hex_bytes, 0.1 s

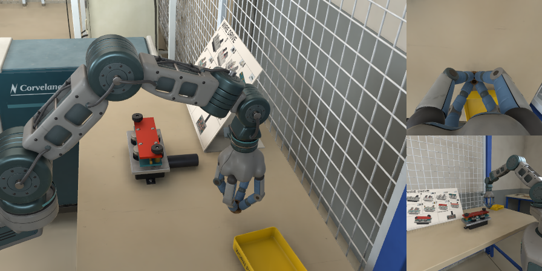R 119 708 812, 0 100 0, 88 1 -47, 12, tips 0 -14 157, 15 0 157, 0 16 157, -16 0 157. Base. Camera 773, 3 54 84, 100 -6 0

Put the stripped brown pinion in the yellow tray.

74E8EA7DE7F68007D9FFF800800800800800800800800800800800800800800800
